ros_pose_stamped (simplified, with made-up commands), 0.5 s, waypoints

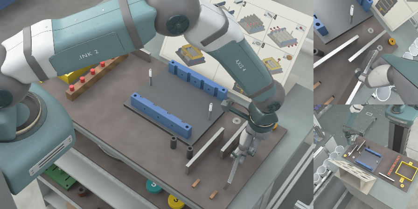R 453 -340 57, -60 -8 -80, 79 10 -60, 0, tips 44 54 113, 20 42 115, 6 40 64. Base. Camera -243 -622 1079, 52 42 -74, 63 -78 0
pose: {position: {x: 0.4526, y: -0.3401, z: 0.0574}, orientation: {x: -0.627, y: -0.712, z: 0.238, w: 0.209}}
gripper: {position: 0.0000}
thumb: {thumb_x: 0.0438, thumb_y: 0.0544, thumb_z: 0.1133}
index: {index_x: 0.0199, index_y: 0.0424, index_z: 0.1151}
middle: {middle_x: 0.0056, middle_y: 0.0403, middle_z: 0.0637}
base: {forward: 0.0000, left: 0.0000, turn_left: 0.000}

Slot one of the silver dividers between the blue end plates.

pose: {position: {x: 0.4538, y: -0.3401, z: 0.0923}, orientation: {x: -0.627, y: -0.711, z: 0.238, w: 0.210}}
thumb: {thumb_x: 0.0317, thumb_y: 0.0599, thumb_z: 0.1132}
index: {index_x: 0.0200, index_y: 0.0369, index_z: 0.1112}
middle: {middle_x: 0.0056, middle_y: 0.0398, middle_z: 0.0640}
base: {forward: 0.0000, left: -0.0001, turn_left: 0.000}
